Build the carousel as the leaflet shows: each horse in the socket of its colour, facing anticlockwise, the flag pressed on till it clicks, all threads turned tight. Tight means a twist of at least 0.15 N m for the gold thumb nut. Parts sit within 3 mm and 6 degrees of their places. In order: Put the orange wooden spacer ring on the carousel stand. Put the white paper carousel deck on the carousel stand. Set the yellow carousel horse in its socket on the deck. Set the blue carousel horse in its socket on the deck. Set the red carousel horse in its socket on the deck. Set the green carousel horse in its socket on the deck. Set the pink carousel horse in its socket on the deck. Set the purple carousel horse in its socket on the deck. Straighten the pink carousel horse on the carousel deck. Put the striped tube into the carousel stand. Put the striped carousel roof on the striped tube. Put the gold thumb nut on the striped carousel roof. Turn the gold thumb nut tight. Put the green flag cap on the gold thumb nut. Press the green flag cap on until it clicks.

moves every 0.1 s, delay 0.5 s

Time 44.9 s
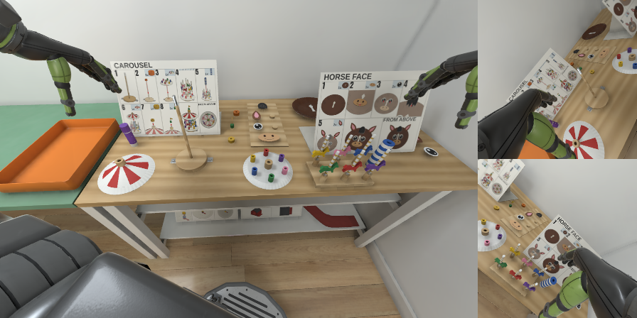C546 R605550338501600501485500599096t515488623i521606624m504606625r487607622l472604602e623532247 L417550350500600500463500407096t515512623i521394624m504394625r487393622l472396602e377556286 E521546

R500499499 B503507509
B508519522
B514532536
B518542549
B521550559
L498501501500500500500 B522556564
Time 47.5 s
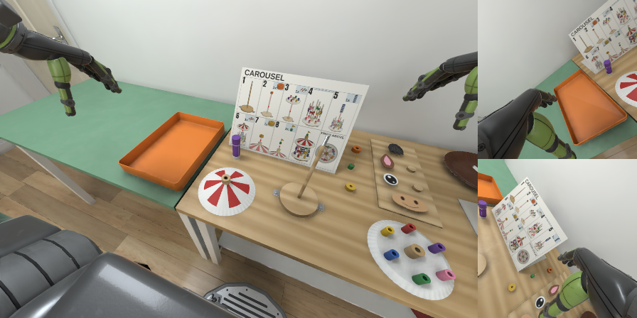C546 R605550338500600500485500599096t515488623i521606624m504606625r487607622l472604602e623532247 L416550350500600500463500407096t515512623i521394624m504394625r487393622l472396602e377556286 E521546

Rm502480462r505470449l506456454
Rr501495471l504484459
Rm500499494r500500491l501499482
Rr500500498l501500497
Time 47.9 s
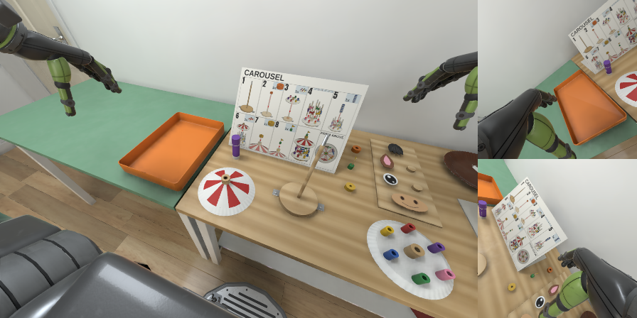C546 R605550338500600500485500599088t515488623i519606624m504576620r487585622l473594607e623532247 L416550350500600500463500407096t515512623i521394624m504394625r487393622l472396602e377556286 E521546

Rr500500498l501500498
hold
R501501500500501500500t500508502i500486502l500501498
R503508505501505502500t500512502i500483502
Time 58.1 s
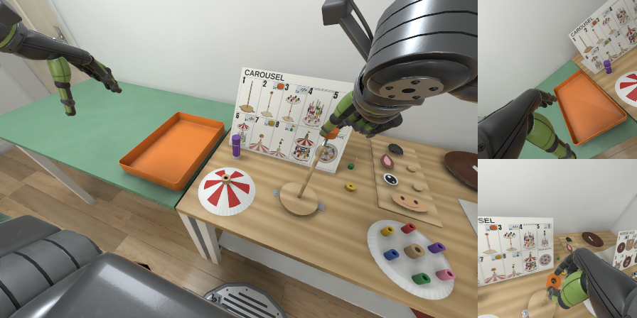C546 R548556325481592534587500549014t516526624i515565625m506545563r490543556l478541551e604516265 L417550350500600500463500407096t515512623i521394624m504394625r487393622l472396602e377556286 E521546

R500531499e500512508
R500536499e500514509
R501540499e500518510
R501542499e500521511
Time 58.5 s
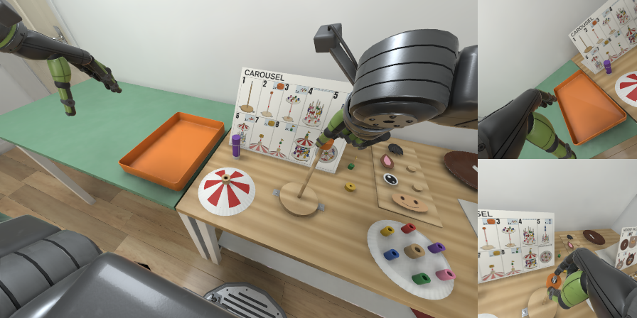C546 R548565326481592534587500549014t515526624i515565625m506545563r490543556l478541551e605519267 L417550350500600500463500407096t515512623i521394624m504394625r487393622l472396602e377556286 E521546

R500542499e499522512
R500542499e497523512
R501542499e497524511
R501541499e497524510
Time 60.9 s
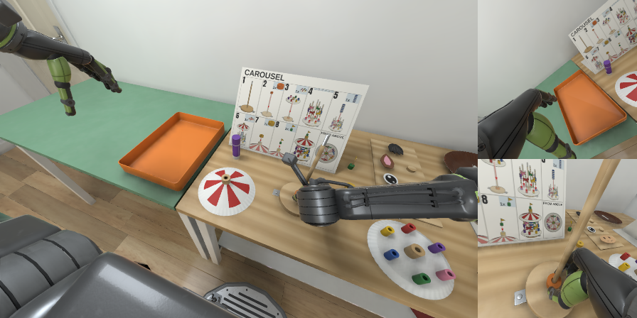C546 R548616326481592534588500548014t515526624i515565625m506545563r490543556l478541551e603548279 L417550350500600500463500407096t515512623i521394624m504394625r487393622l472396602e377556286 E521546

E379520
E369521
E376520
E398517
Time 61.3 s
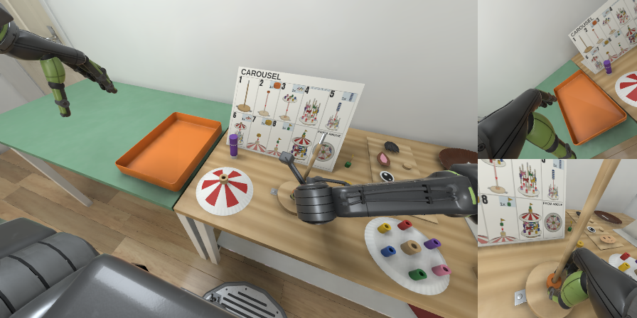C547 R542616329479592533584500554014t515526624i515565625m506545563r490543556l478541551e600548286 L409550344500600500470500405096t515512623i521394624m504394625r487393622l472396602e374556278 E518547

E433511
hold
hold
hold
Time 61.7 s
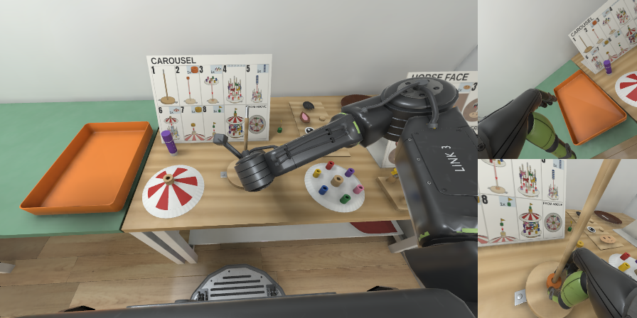C551 R491615338466592519548500588014t515526624i515565625m506545563r490543556l478541551e563546329 L367548288500600500519500402096t515512623i521394624m504394625r487393622l472396602e368555213 E489552

hold
hold
hold
Rt502515496i502485496
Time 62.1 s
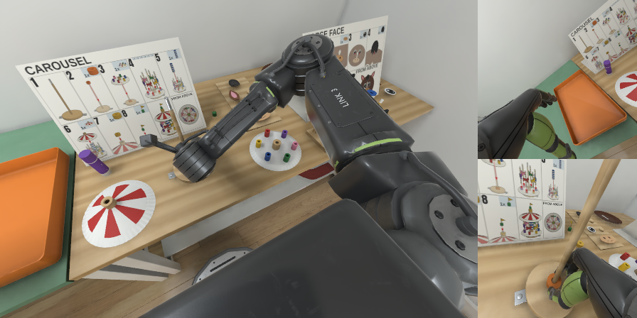C554 R461614332462592508520500598014t515526624i515565625m506545563r490543556l478541551e533546343 L357548248500600500547500412096t515512623i521394624m504394625r487393622l472396602e380554176 E472554

Rt501507499i501493499
Rt500499500i500501500
Rt500497500i500502500
Rt500495500i500504500
R501499500t500492500i500509500m500499504r500499502l500499502
Rt500495500m500499506r500498506l500499503
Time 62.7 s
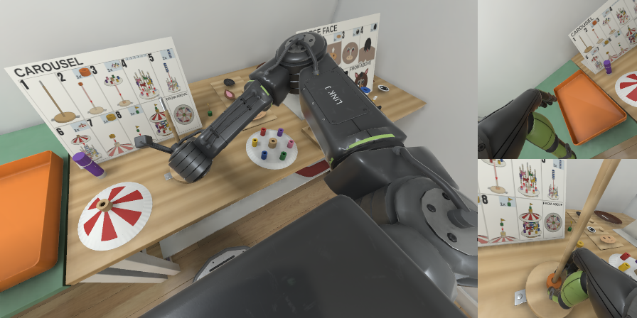C554 R461614332462592508520500598014t515526624i515565625m506545563r490543556l478541551e532546344 L357548247500600500547500412096t515512623i521394624m504394625r487393622l472396602e380554175 E471554

Ri500504499m500500506r500500505l501497504
Ri500501500m500500506r500499503l501499505
Rm500499505r500500502
Rm500499504r500500502l500501503
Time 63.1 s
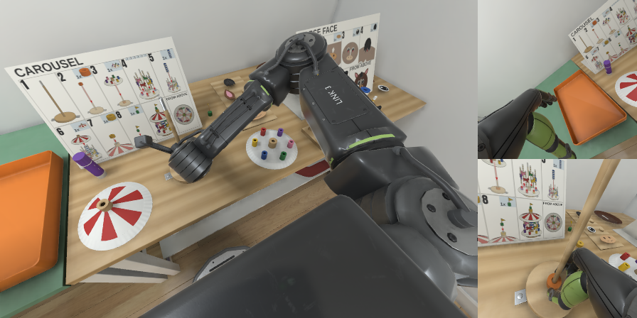C554 R461614332462592508519500598021t515522624i515570626m506545563r490543556l478541551e532546344 L357548247500600500547500412096t515512623i521394624m504394625r487393622l472396602e380554175 E471554

R502493500r500500502l500500502
R503485499r500500502
R513479498r500500502e511484500
R526476495e522481501
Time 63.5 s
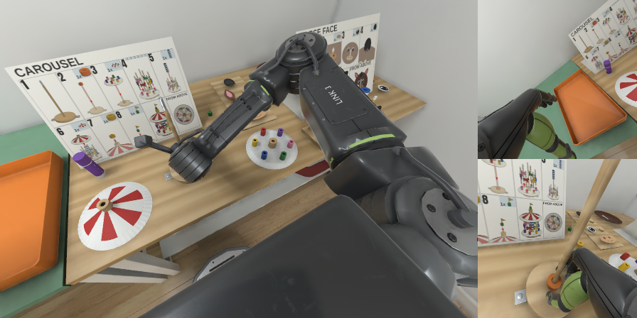C554 R461614332462592508520500598027t515518624i515576625m506544572r490541562l479539557e532546344 L357548247500600500547500412096t515512623i521394624m504394625r487393622l472396602e380554175 E471554

R533474494r500499501e528482500
R534474494r500499501e529484498
R528478495
R519483497
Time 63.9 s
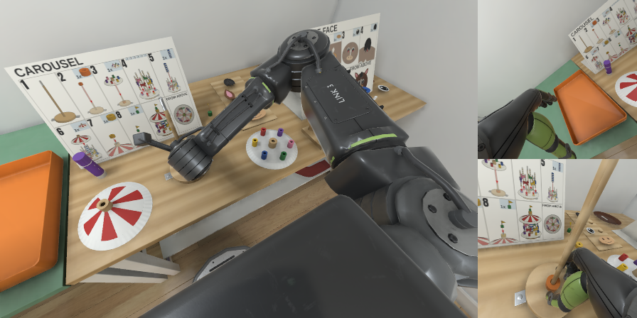C554 R461610331462592508519500598027t515518624i515576626m506543574r490541564l478539559e535542344 L357548247500600500547500412096t515512623i521394624m504394625r487393622l472396602e380554175 E471554

R510490498
hold
hold
R501500501
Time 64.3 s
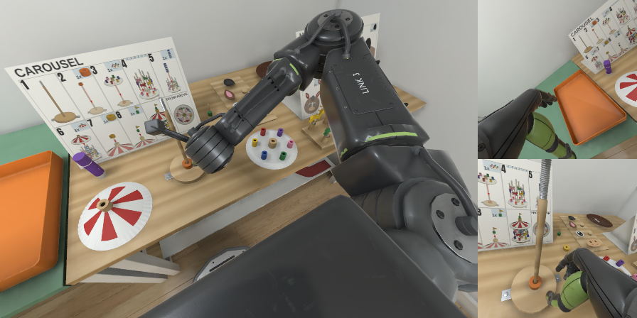C554 R475599329461592508520500598027t515518624i515576626m506543574r490540566l478539559e547535344 L357548247500600500547500412096t515512623i521394624m504394625r487393622l472396602e380554175 E471554

hold
Rt500498501i501502500m500500502
Rt500491502i502511502m499502516
Rt500480501i504521500m498515536
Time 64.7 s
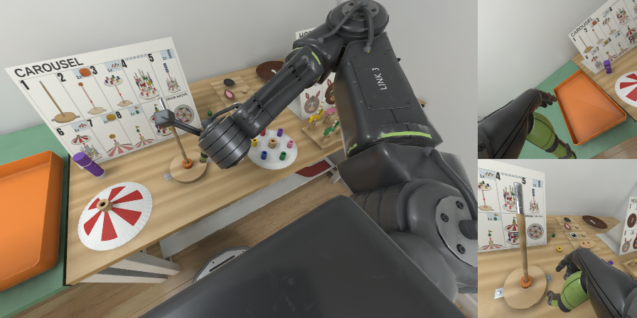C554 R478596328462592508519500598027t515518624i515576626m506543574r490540566l478539559e550534343 L357548247500600500547500412096t515512623i521394624m504394625r487393622l472396602e380554175 E471554

Rt500475499i506521499m499547546
Rt500480497i506517497m501557532
Ri505509498m502544512
Rm501521500
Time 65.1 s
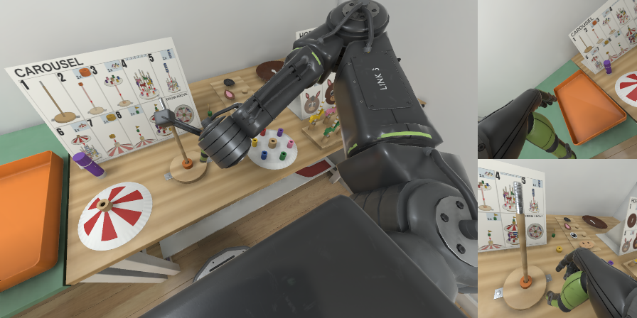C554 R478596328462592508519500598029t515516625i515578626m506543576r490540566l478539559e550534343 L357548247500600500547500412096t515512623i521394624m504394625r487393622l472396602e380554175 E471554

hold
Ri500501500
L501499500
hold
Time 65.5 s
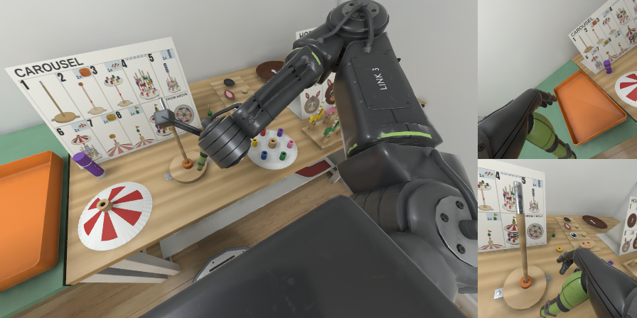C554 R478596328462592508519500598094t515490624i522603625m506594626r490540566l478539559e550534343 L357548247500600500547500412096t515512623i521394624m504394625r487393622l472396602e380554175 E471554

Rt500504501i500497501m500498500
R502499503500496500500t500517501i500488501m500488500
R504500507500490500500t500516501m500488500
R507501512500484500500t500513500i500489500m500488500
R510501516500478500500t500513500i500489500m500488500
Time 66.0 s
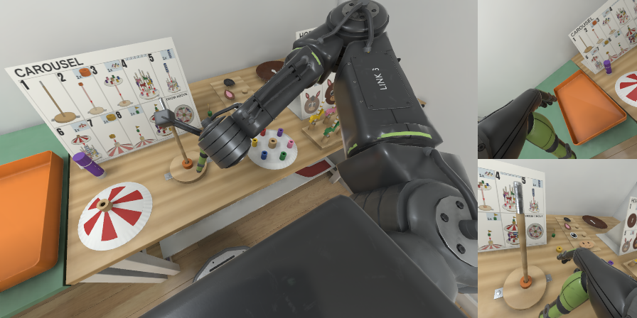C554 R478596328462592508519500598096t515488623i524606624m506606625r490540566l478539559e550534343 L357548247500600500547500412096t515512623i521394624m504394625r487393622l472396602e380554175 E471554

R512501518500473500500t500508500i500488500m500488500e563508484
R513501518500471500500t500508500i500489500m500488500e561508479
R514501518500471500500i500495500m500495500e554510477
R514502517500471500500i500495500m500495500e546508477
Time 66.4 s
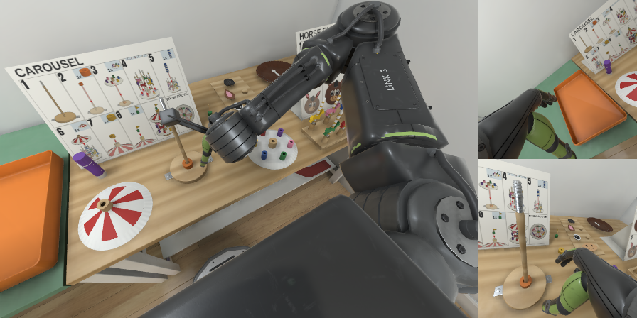C554 R479597331461592502506500600074t515505624i524593625m506593625r490540566l478539559e560535342 L357548247500600500547500412096t515512623i521394624m504394625r487393622l472396602e380554175 E471554

R514502515500471501500t501500500i500499500m500499500
R513501512499472501500t501506499i500496499m500496499r500500499l501500499
R513500510499473500500t500502500i500498500m500498500r500501500l501500500
R513502508500474500500t500509499i500495499m500495499r500500498l500500499
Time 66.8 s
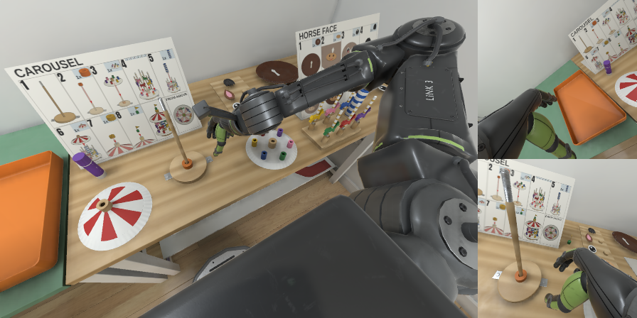C554 R485598338465592484460500592049t515516624i524579626m506579625r490540566l478539559e584539334 L357548247500600500547500412096t515512623i521394624m504394625r487393622l472396602e380555175 E471554

R512502507500474500500t500498500i500501500m500501500r500500501l500500501
R514502506500472500500e502513501
R516502505500471500500m500502501e499513503
R518502504499470501500t500498501e495508505
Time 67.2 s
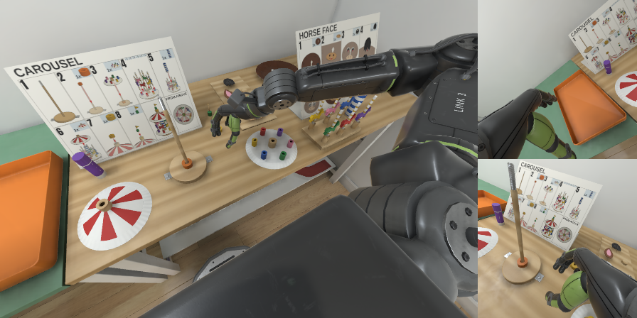C554 R490598342472592472430501572042t515519624i524576625m506576625r490540565l479539559e595541328 L357547247500600500547500412096t515512623i521394624m504394625r487393622l472396602e380554175 E471554

R518501504499470501500
R518501504500470500500
R518502504500470500500
R517502503500470500500
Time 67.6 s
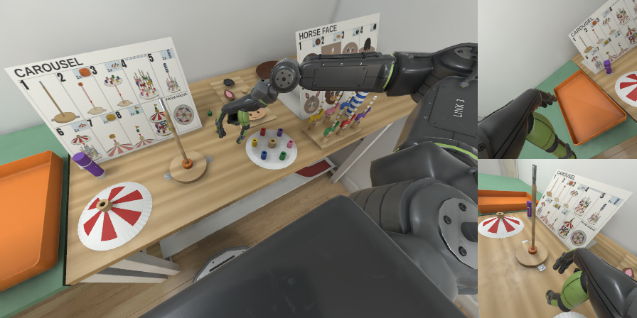C554 R497599345487592463406500534044t515518624i524576625m506577625r490540566l479539560e595545328 L357548247500600500547500412096t515512623i521394624m504394625r487393622l472396602e380554175 E471554

R518502503500470500500
R518502503499471500500e479497512
R518502503499471499500e479496511
R518501503500471499500
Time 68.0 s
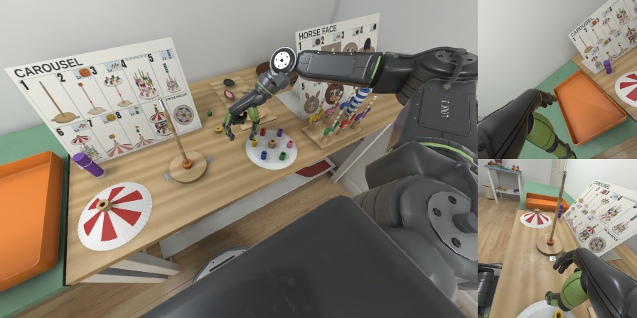C554 R505600347504592460401500490045t515517625i524576625m506576626r490540566l479539560e590548331 L357548247500600500547500412096t515512623i521394624m504394625r487393622l472396602e380554175 E471554

R518501503500471500500
R519502503500471500500
R519502503500471499500e483497507
R519502502500470499500e484494506
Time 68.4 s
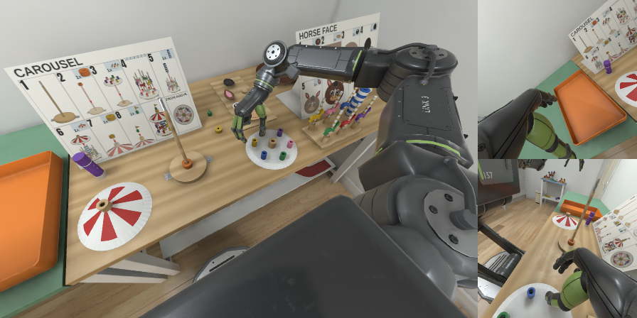C554 R514601348520592465414500448045t515517625i524576625m506576626r490540566l479539560e582547336 L357547247500600500547500412096t515512623i521394624m504394625r487393622l472396602e380554175 E471554

R517501502500471500500e488496504
R515501501500473499500e490497503
R513503501500477499500
R510510501500486500500
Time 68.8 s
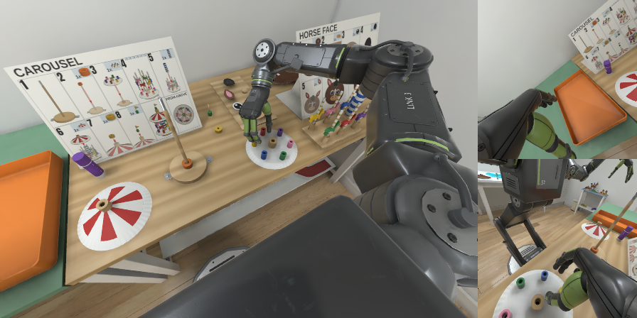C554 R521602349532592476440499420045t515517625i524576625m506576626r490540566l479539560e575547339 L357547247500600500547500412096t515512623i521394624m504394625r487393622l472396602e380554175 E471554

R507513501500495500500
R504508500
hold
hold
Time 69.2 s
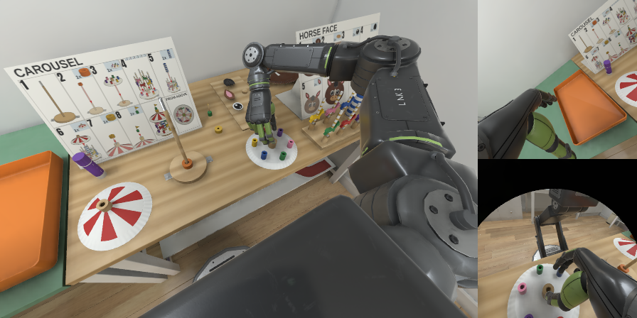C554 R528603351539592490476500403045t515517625i524576625m506576626r490540566l479539560e571546341 L357548247500600500547500412096t515512623i521394624m504394625r487393622l472396602e380554175 E471554

hold
hold
R500507503
R499514505
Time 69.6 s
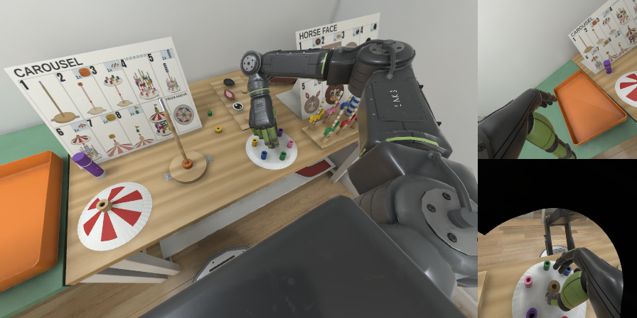C554 R529607351540591492480500402045t515517625i524576625m506576626r490540566l479539560e571548341 L357548247500600500547500412096t515512623i521394624m504394625r487393622l472396602e380554175 E471554

R500516504
R500514501500500501500
R501508500
R501502500
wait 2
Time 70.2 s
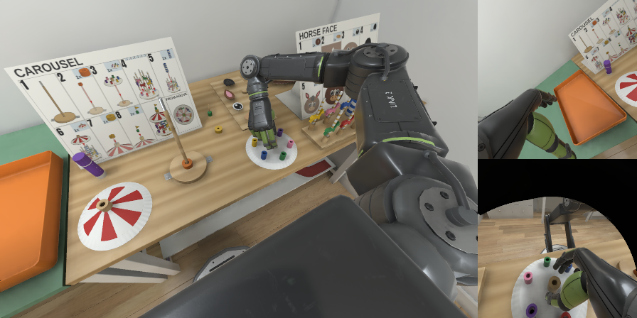C554 R529612353540591492480500402045t515517625i524576625m506576626r490540566l479539560e569550342 L357548247500600500547500412096t515512623i521394624m504394625r487393622l472396602e380554175 E471554

hold
Rt500513500i500489501m500488500
hold
Rt500513500i500487500m500487500
Rt500504499i500497499m500497499r500500499
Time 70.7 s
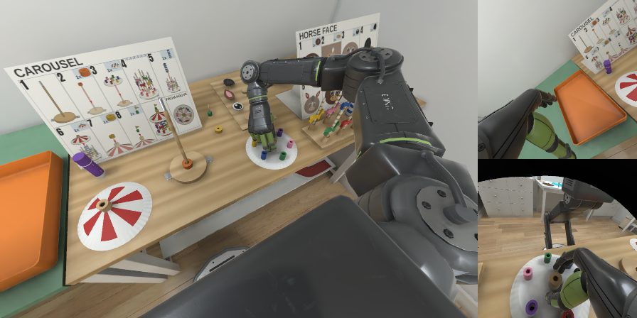C554 R529614353539592492480500402045t515517625i524576625m506576626r490540566l479539560e569551342 L357548247500600500547500412096t515512623i521394624m504394625r487393622l472396602e380554175 E471554

Rt501510496i499496498m500495497r500500498l500500498
Rt501518494i499494498m500493496r500500497
Rt501519493i499492497m500491496r500500497l501500497
Rt501518494i499491497m500490496r500500497
Rt502518494r500500497l501501498
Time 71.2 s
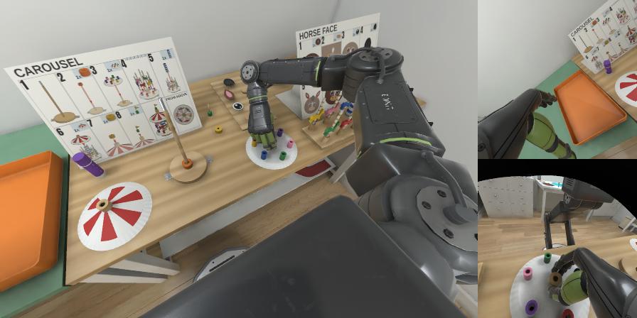C554 R529614353539592492480500402022t515528625i524565626m506565627r490540566l479539560e569551342 L357548247500600500547500412096t515512623i521394624m504394625r487393622l472396602e380554175 E471554

Rt502519494r500500497l501500498
Ri498491498m499490496r500500497l500500498
R501494499t502520494m499489496l500500498
R500484499i498490497r500501497l500500498
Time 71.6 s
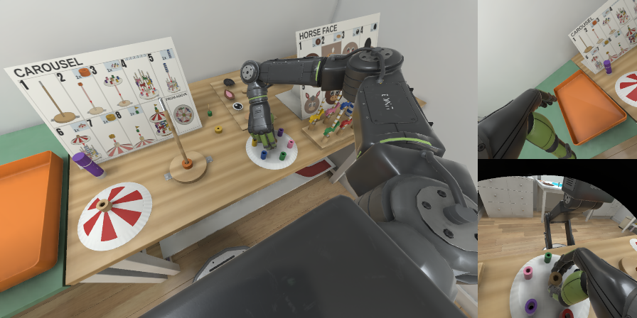C554 R529614353539592492480500402020t515530624i524565625m506565625r490540561l479540556e569551342 L357548247500600500547500412096t515512623i521394624m504394625r487393622l472396602e380554175 E471554

R497476499500505500500t502521493i499489497l500501498
R493472498500514500500e505488498
R488470497500521500500e507488497
R485469496500525500500r499501499l500501499e509488496
R484469496500528500500
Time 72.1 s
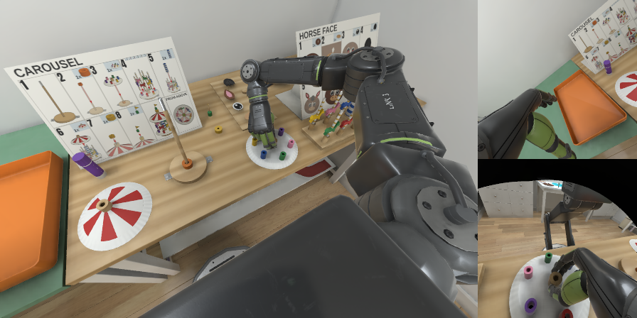C554 R529611353539592492480500402020t515530624i523565625m506565625r490540559l479540553e569550341 L357548247500600500547500412096t515512623i521394624m504394625r487393622l472396602e380554175 E471554

R484468496500529500500
R483468495500529500500r500502499
R484468495500528500500
R484468495500528500500e517488490
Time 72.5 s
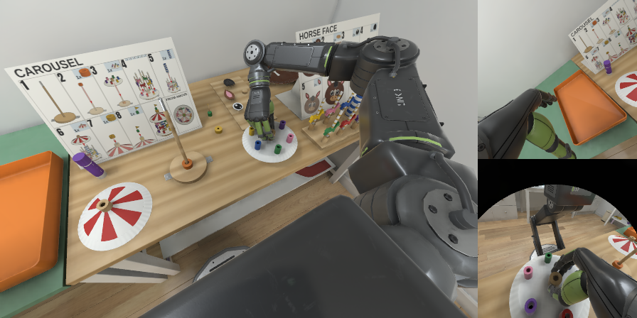C554 R524599351535592481454500411020t515530624i524565625m506565625r490541557l478541552e572545340 L357548247500600500547500412096t515512623i521394624m504394625r487393622l472396602e380554175 E471554

R484468495500529500500e519488488
R484468494500529500500e519490488
R484467494500529501500e518491488
R484468495500529501500e516491488
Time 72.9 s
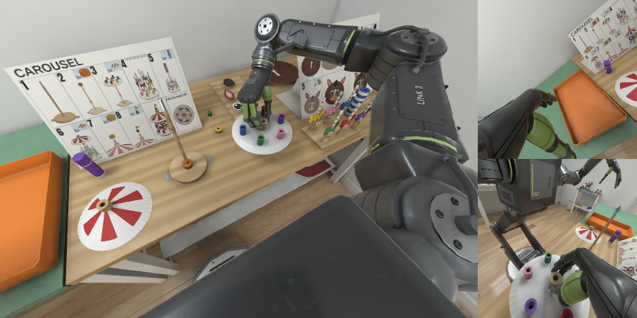C554 R516585349525591468421500439020t515530624i524565625m506565625r490543556l478541551e579541337 L357548247500600500547500412096t515512623i521394624m504394625r487393622l472396602e380554175 E471554

R484469494500529500500
R484468494500528500500
R484467494500528501500
R484468494500529501500
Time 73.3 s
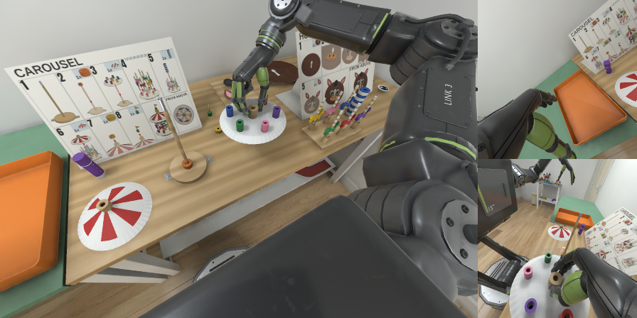C554 R507570346507591460402500483020t515530624i524565625m506565625r490543556l478541551e587537332 L357548247500600500547500412096t515512623i521394624m504394625r487393622l472396602e380554175 E471554

R484469493500529500500e505482490
R483471493500529500500
R482474493500529500500
R480478492500529500500
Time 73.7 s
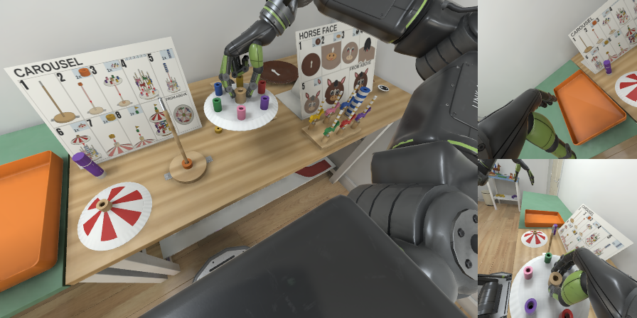C554 R500558344492591460402500519020t515530624i524565625m506565625r490543556l478541551e592532328 L357547247500600500547500412096t515512623i521394624m504394625r487393622l472396602e380554175 E471554

R477480491500529501500
R474483490500528501500e480463492
R470487489500528500500
R468491488500529500500
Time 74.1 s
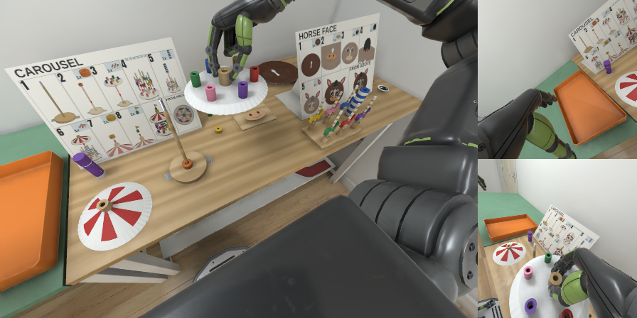C554 R491546341476591467419500559020t515530624i524565625m506565625r490543556l478541551e593525324 L357548247500600500547500412096t515512623i521394624m504394625r487393622l472396602e380554175 E471554

R468496488500529501500
R470498489500529501500
R474500490500529501500e450468487
R478504491500527501500e452476489
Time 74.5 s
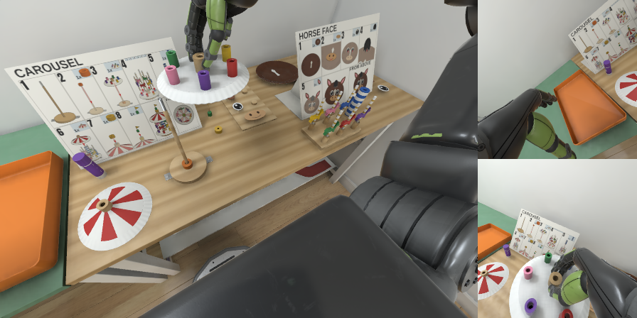C554 R479539337465591480450500587020t515530624i524565625m506565625r490543556l478541551e584509321 L357548247500600500547500412096t515512623i521394624m504394625r487393622l472396602e380554175 E471554

R482512492500523501500e455482489
R487516495500516501500e465489491
R495518498500508500500
R501514500
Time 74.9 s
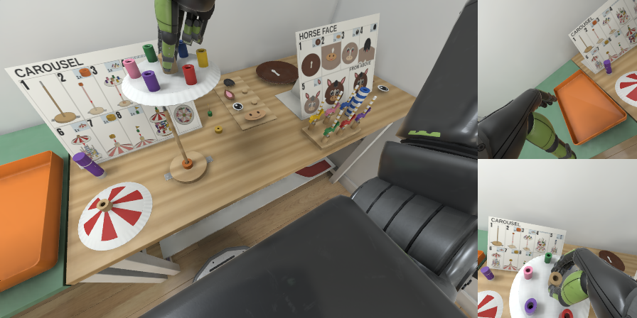C554 R466538333460591497491500600020t515530624i524565625m506565625r490543556l478541551e565493316 L357548247500600500547500412096t515512623i521394624m504394625r487393622l472396602e380554175 E471554

hold
hold
hold
hold
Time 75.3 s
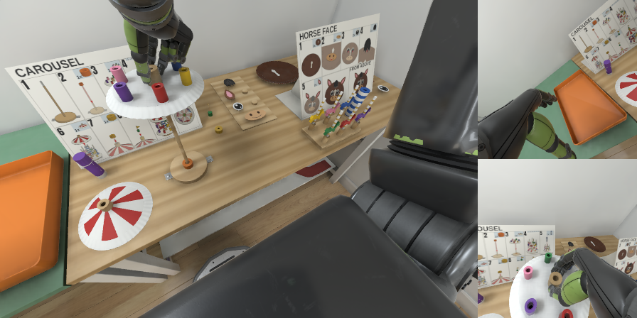C554 R460545331460591507516499599020t515530624i524565625m506565625r490543556l478541551e551488313 L357548247500600500547500412096t515512623i521394624m504394625r487393622l472396602e381554176 E471554

hold
hold
hold
hold
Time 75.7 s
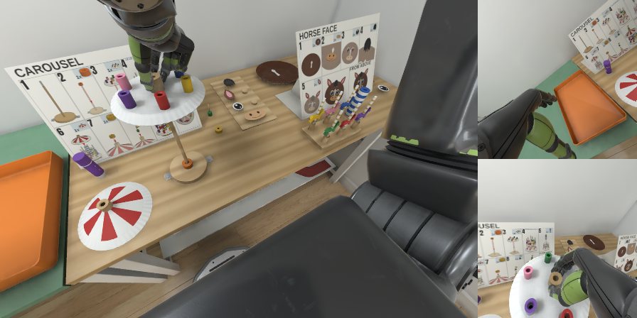C554 R460546331460591507516500599020t515530624i524565625m506565625r490543556l478541551e550488313 L357548247500600500547500412096t515512623i521394624m504394625r487393622l472396602e380554175 E471554

R500504499
R499509499501499500500
R500512499
R501513500
R501517500
R501521500
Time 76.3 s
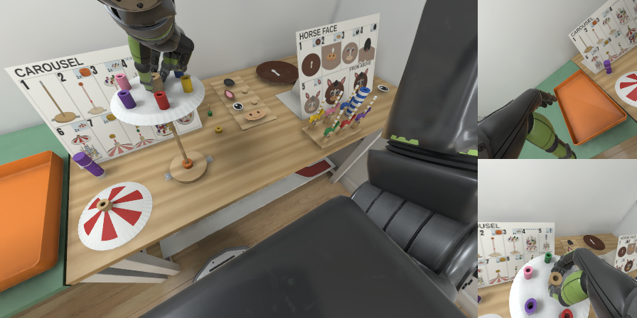C554 R460547331460591507516500599020t515530624i524565625m506565625r490543556l478541551e550488313 L357548247500600500547500412096t515512623i521394624m504394625r487393622l472396602e380554175 E471554

R501523500e491502503
R501525500e490503504
R501532500e486506507
R501539500e482510510
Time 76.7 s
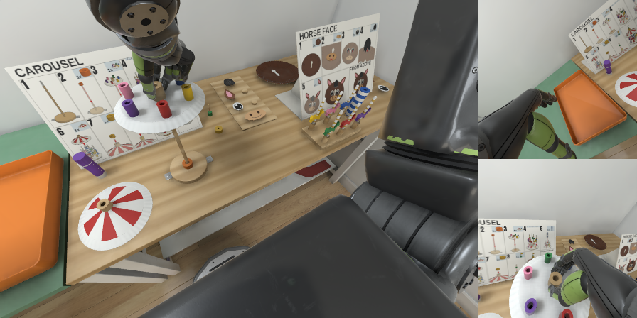C554 R460552331460591507515499599020t515530624i524565625m506565625r490543556l478541551e548489315 L357548247500600500547500412096t515512623i521394624m504394625r487393622l472396602e380554175 E471554

R500542500e479512512
R501543500e479521519
R501543500e483535530
R501543501e486547536
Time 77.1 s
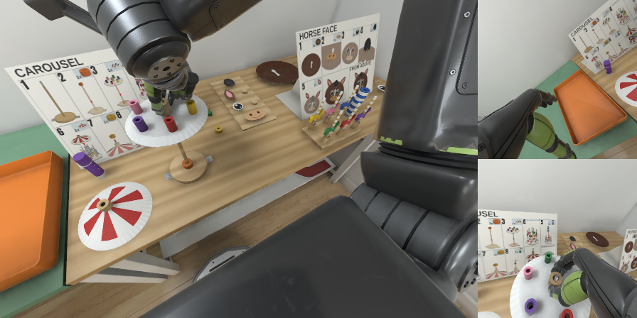C554 R460563331460591507515499599020t515530624i524565625m506565625r490543556l478541551e543491317 L357548247500600500547500412096t515512623i521394624m504394625r487393622l472396602e380554175 E471554

R500543501500500501500e488553535
R500541500e490555530
R501535500e494549522
R501527500e496538514
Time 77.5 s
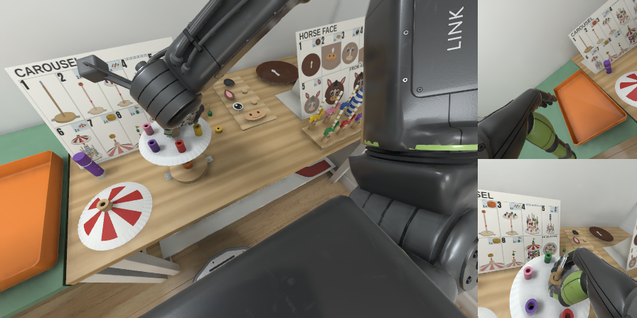C554 R460584331460592507515499599020t515530624i524565625m506565625r490543556l478541551e535501326 L357548247500600500547500412096t515512623i521394624m504394625r487393622l472396602e380554176 E471554

R501519500e498527509
R500513500e497520505
R500506500
hold
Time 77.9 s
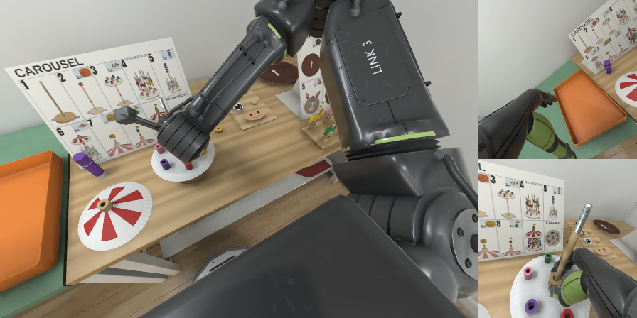C554 R460600331460591507515499599020t515530624i524565625m506565625r490543556l478541551e531524338 L357548247500600500547500412096t515512623i521394624m504394625r487393622l472396602e380554175 E471554

hold
hold
hold
R501500500t501510497i499494498m500494497
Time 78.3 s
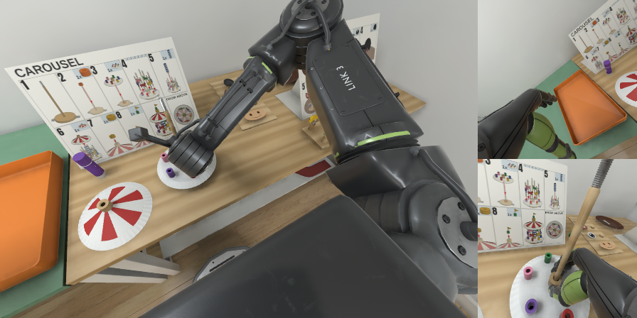C554 R460608331460591508515499599020t515530624i524565625m506565625r490543556l478541551e530532341 L357548247500600500547500412096t515512623i521394624m504394625r487393622l472396602e380554175 E471554

Rt501500500i500499500m500499500
Rt500498500i500502500m500502500
Rt500496500i500504500m500504500
Rt500492500i500509500m500509500r500499502l500499501
Rt500492500m500509500r500496504l501497503
R501499500t500495500i500504500m500504500r500499505l501498505
Rr500499503l500499503
Rm501499500r500501504l500500502
Rl500500502
